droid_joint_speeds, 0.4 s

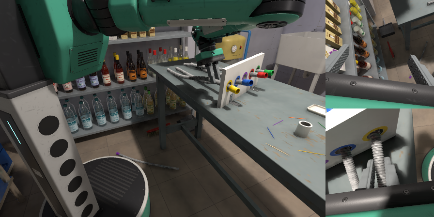R joints 113 86 -128 126 -106 103 -12, 353 -512 889, -25 -40 -88, -80 60 -5, 18. L joints 65 65 -22 113 -87 88 -28, 559 344 1221, 58 -45 -68, -81 -43 -40, 110. Torso joints 597. Camera -357 -623 1148, 77 40 -50, 44 -90 -3

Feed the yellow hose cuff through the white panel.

[0.01, 0.24, 0.05, 0.02, -0.13, 0.06, -0.21, 0.71, 0.00, 0.00, 0.00, 0.00, 0.00, 0.00, 0.00, 0.00, 0.000]
